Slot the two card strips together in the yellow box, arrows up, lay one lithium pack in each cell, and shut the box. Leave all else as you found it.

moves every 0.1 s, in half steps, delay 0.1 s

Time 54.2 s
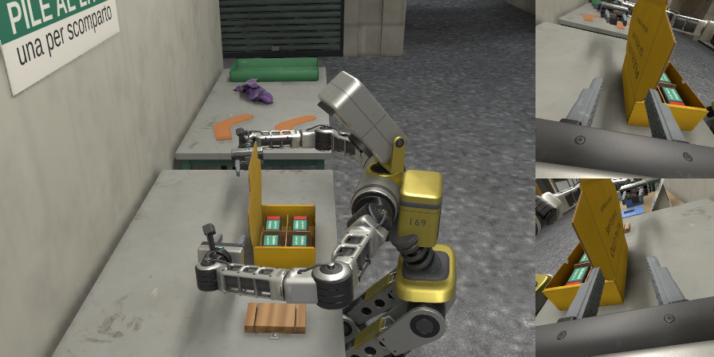C525 R474692668503514401400503497053e544686726 L467693569517514598599499483052e526678493

R531502458501498518500e525500518 L533502538501502514500
R549494483504496534500 L549494512502504534500
R557494492503496540500 L556494500501504542500
R555500488503494538500 L556502502501506538500e545530483
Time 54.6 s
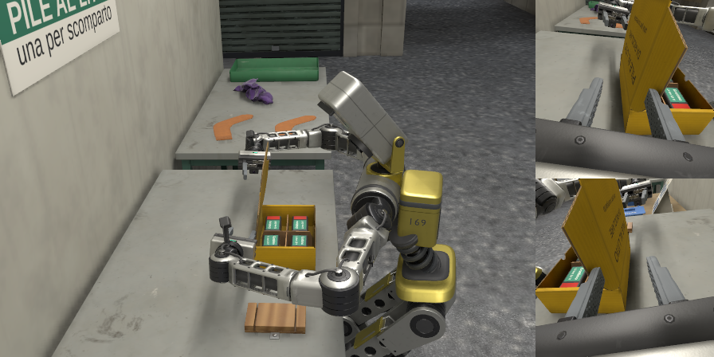C525 R482692660503516401401485495052e549687729 L475693576517516597597515481052e529681491

R547506483502492524500 L549506510500508524500e529516490
R540508477503490508500 L543510517499510508500e512506497
R530510470502490494500 L534508527498510496500
R523506462501490486500 L528504534497510488500
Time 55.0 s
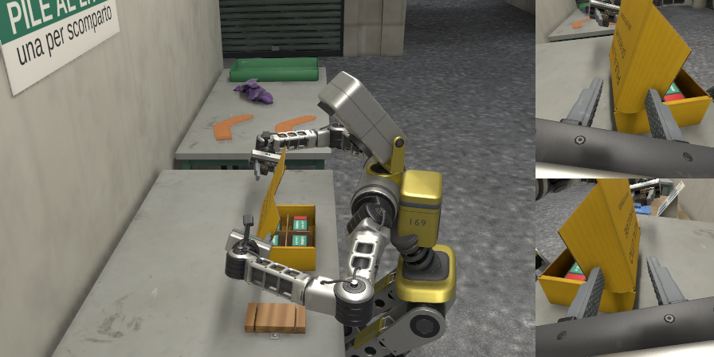C525 R491694657505519402405471489052e556688733 L485694578520519596592529475052e537685489

R517504457501488486500 L521502540497510484500
R511502457501490488500 L517500543497510486500
R507500458501494492500 L513500543
R507502462500496500500 L511500537500502500500
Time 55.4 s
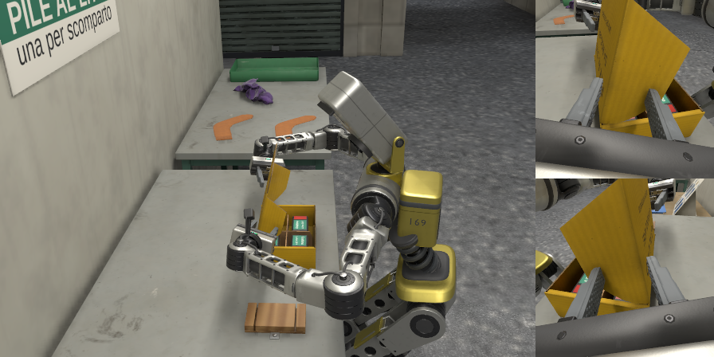C525 R494695648514519403404480482052e552688731 L490695586529519594593520468052e532682490

R512506473501498516500 L514506523501500516500
R519512485502500530500e519498511 L519512511502500530500
R522518496503502542500 L524518502503500542500
R524524498505500548500 L526522498503500548500
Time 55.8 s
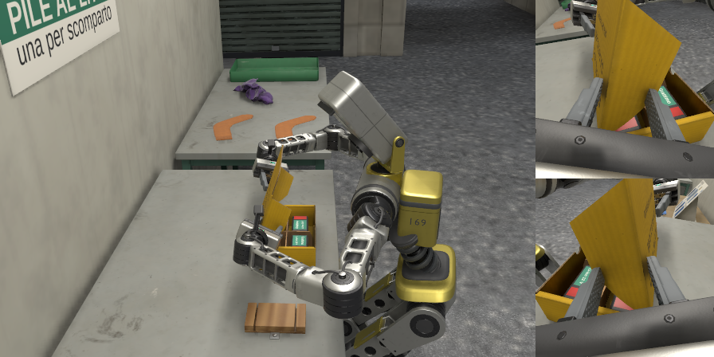C525 R497696643512522403408465481053e552688731 L493697591526522594588535468052e531682490

R524526500505500548500 L524526498503500546500
R520524501503500542500 L518524497503500542500
R512514501500500524500 L510516499502500526500
R504506500499500508500
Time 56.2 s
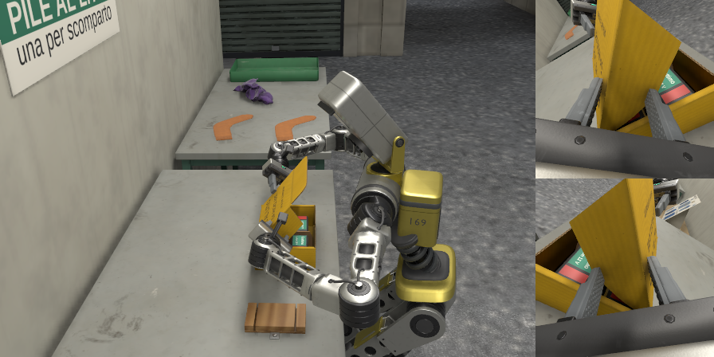C525 R502701643503527404425438480053e560691735 L498702590517527595571563469053e540686488

hold
L500500500
R504496504500500498503 L504498498500500498526
R515476521 L517488489498500496500
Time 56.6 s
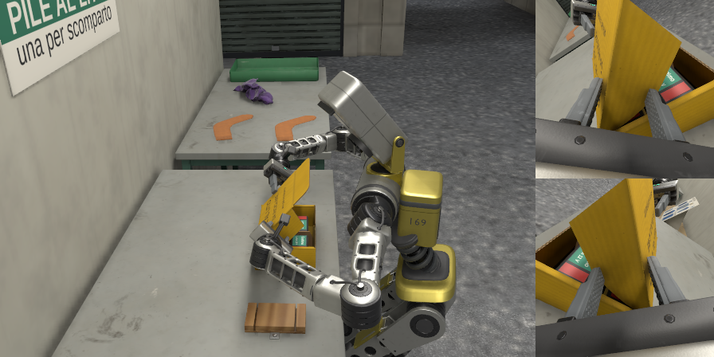C525 R502702643503527404425436480053e561691735 L498702590517527595571563469053e541687488

R525452538498500496500 L531478482498500494500
R528426528492506475500 L531474486
R520410507483514451500e525468512 L524476496500500498500e520518499
R514404497480518440500 L518482501
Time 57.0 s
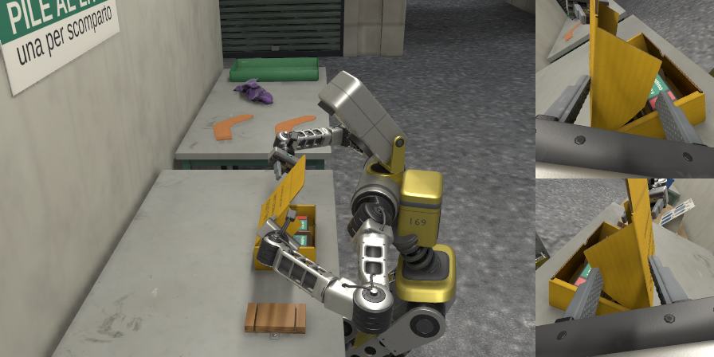C525 R507689648503522403417447485056e567688737 L503697587517528595573561469079e546690487

R514404495478518438500 L510492507
R514404495478518438500 L505500518
R513412491480518442500 L504504526
R509450459486512465500 L502504522
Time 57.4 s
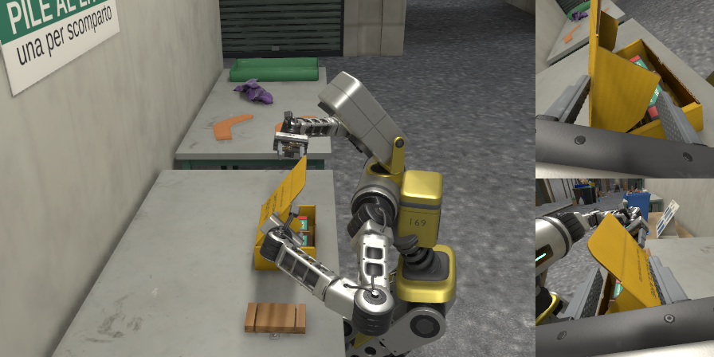C525 R510668647495507400401489504056e571681739 L505696590518527595573561469079e547691487

R507490430495504488500e471488492 L501504514
R514518447
R526530478
R526536498
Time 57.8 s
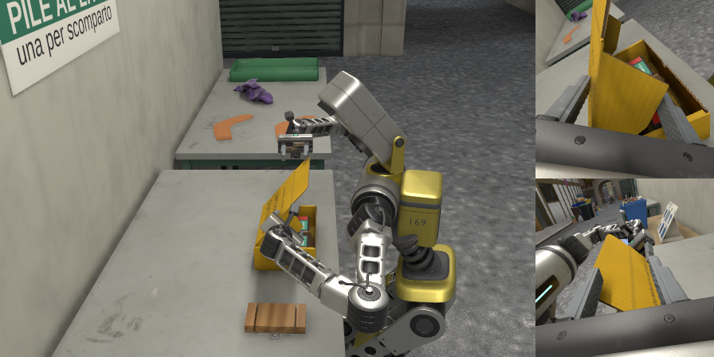C525 R513667637493504400400501507056e569679738 L505697592518527595573561469079e544689487

R516538501
R506542502
R498546502
R490546503
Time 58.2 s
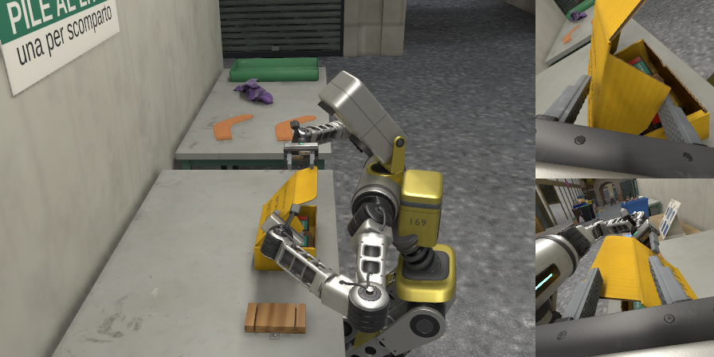C525 R516674636493503400400501507057e573683739 L506697592518527594573561468079e544689487

R486542503 L498498498
R484540503 L494492477
R480538503 L489486455
R482538503503502508500 L488484441
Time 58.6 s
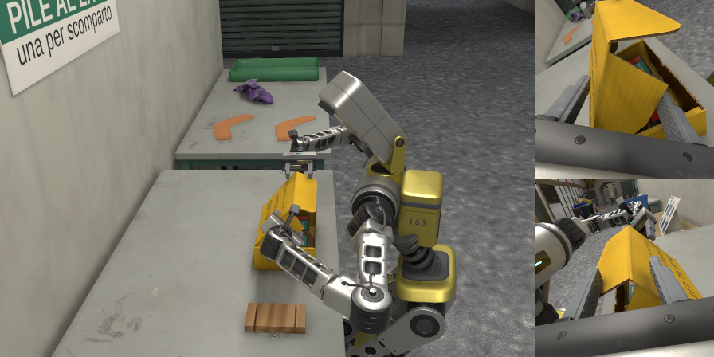C525 R514682636493503400400501507057e572686739 L505696589518527595573561469079e545689487

R488538503503500518500 L488482439e528524500
R502542502504500530500e508516501 L490486449
R518548501505502540500e522520502 L492490465
R524552500505502546500e530524504 L497496482
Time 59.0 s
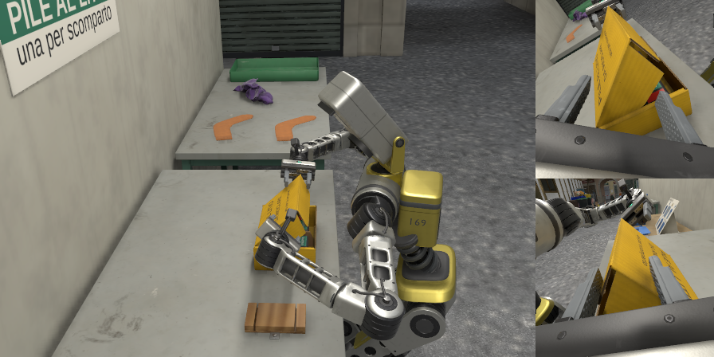C525 R514690636493503400401485507057e572690739 L502692577518527595573561469079e552694487

R522554500505500548500e526526502
R518556501505500546500e522524500
R516552501503502540500
R526534500505504516500
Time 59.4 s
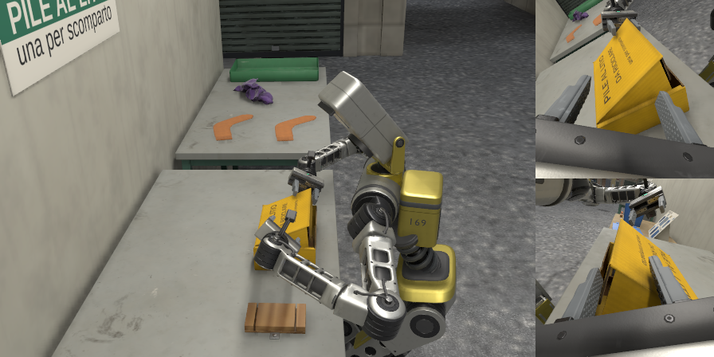C525 R520701636492503400412453506057e578695739 L502692576518527595573561469079e552694487

R538520499509504493500
R530524498512504473500
R512534499513506463500
R500536500511504465500
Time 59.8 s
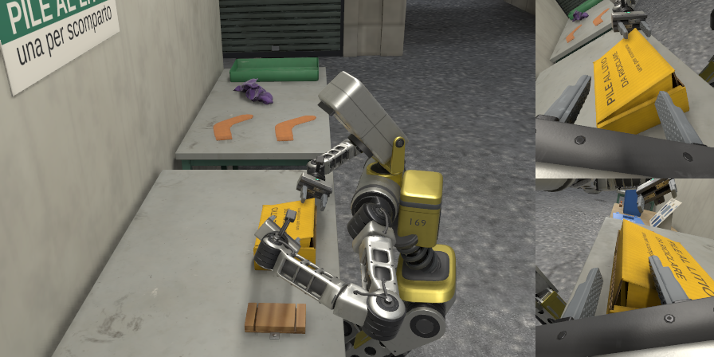C525 R526707636489510401408461507056e584694740 L502692576518527595573561469079e552694487

R496530500508502471500
R496518500505502482500
R498504502502502494522
R495480512
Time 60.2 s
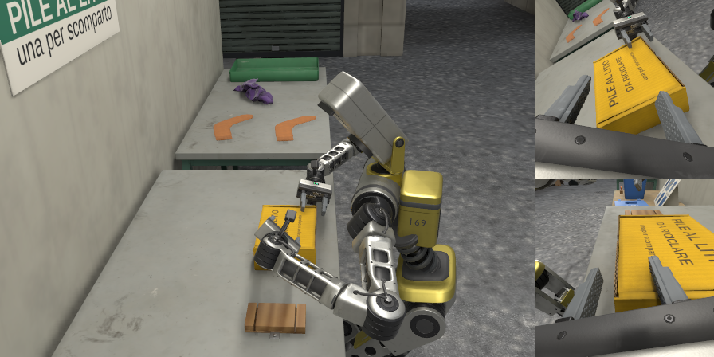C525 R526712636489517402403478507056e582693740 L502692576518527594573561469079e552694487

R494454528
R498442552
R505440575
R506442581
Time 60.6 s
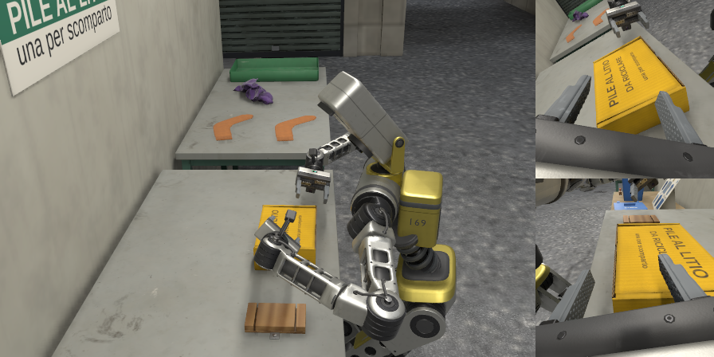C525 R525702644489517402403478507078e588689741 L502692576518527595573561469079e552694487

R505450573
R503470544
R501490514
hold
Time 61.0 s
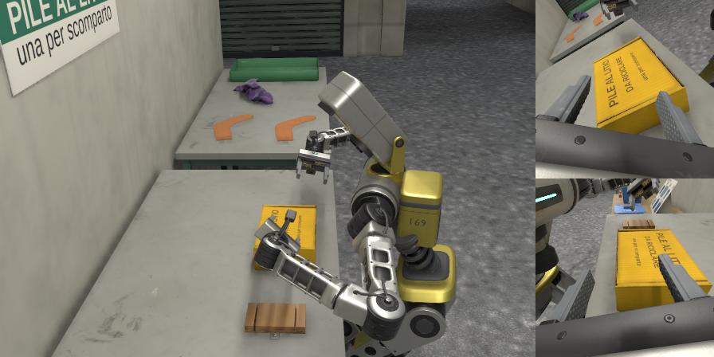C525 R526694657488517402403478508078e598684741 L502692576518527595573561469079e552694487

hold
hold
hold
hold
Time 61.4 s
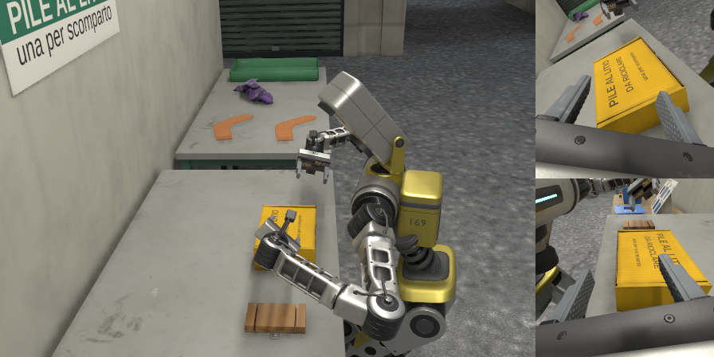C525 R526694657489517402403478507078e598684741 L502692576518527595573561469079e552694487

hold
hold
hold
hold
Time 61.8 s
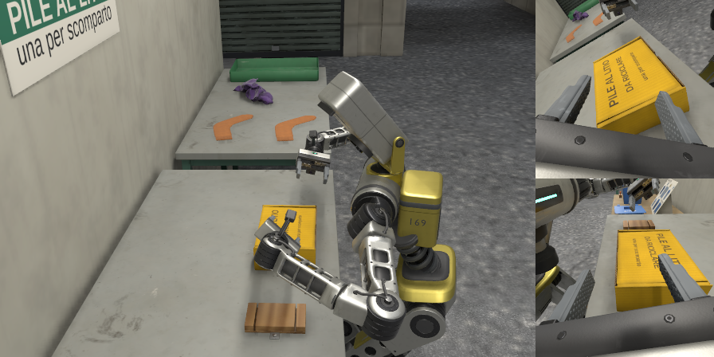C525 R526694657489517402403478507078e598684741 L502692576518527595573561469079e552694487

done
